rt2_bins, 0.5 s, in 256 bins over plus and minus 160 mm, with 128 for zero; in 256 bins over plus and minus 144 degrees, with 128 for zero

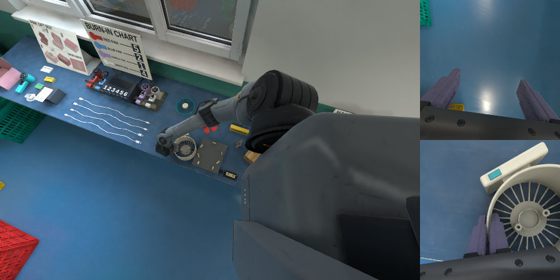R 421 -371 45, 0 -38 -93, -100 0 0, 8. L 327 359 198, 13 -2 -99, -44 -90 -4, 94. Base. Head -86 69. Camera 164 -56 1015, 3 -36 -93, -100 -7 0

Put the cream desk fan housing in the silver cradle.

0 128 129 140 128 128 128 255 128 128 128 128 128 128 0 128 128 128 128 128
